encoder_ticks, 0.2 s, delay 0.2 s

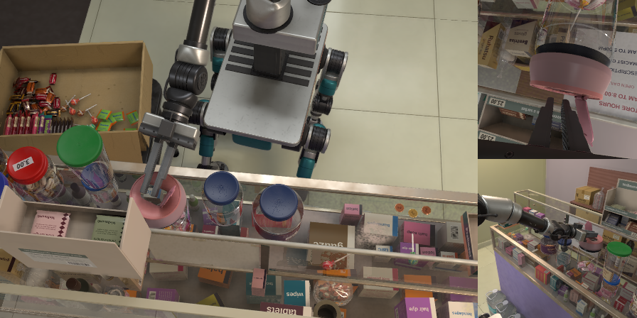R joints 24 25 19 99 2 -15 -14, 763 -98 243, 95 -8 -31, 6 100 -7, 14. Torso joints 221. Camera 1173 258 1411, -41 -14 -90, -26 97 -3
2316,2328,2260,3178,2073,1881,1888,14,221

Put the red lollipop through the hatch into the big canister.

2339,2261,2274,3213,2021,1949,1865,14,221
